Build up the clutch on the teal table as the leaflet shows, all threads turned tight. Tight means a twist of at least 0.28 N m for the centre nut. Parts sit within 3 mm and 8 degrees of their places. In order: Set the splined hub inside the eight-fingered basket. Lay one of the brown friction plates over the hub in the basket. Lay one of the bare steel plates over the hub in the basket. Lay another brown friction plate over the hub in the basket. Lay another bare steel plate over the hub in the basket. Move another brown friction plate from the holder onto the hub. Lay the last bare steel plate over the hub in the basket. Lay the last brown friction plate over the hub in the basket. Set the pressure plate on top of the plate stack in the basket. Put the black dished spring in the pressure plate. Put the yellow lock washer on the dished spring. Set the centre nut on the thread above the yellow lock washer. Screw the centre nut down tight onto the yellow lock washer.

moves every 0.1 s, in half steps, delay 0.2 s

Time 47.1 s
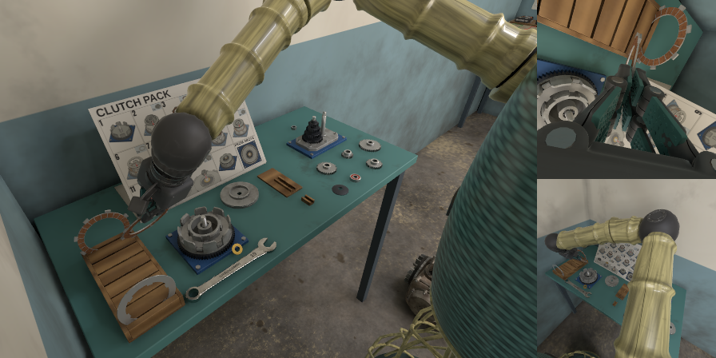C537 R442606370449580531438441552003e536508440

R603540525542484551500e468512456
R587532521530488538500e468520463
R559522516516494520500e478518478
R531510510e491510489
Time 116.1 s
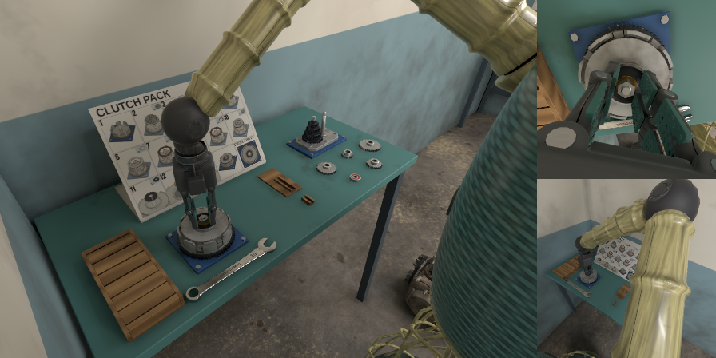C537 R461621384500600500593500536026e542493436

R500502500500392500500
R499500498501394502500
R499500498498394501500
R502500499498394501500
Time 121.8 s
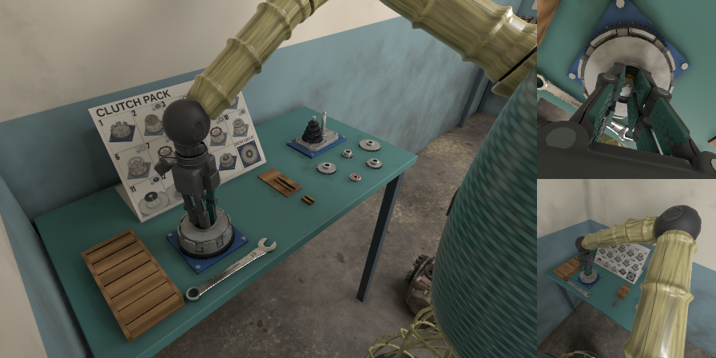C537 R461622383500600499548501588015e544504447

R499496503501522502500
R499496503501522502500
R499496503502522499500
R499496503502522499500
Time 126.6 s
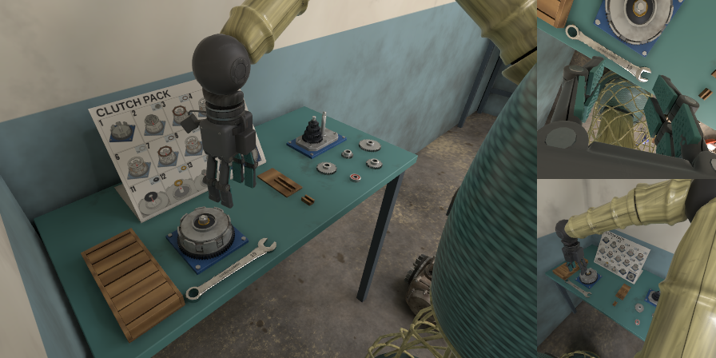C537 R481592371500600500555500583060e560482446

done
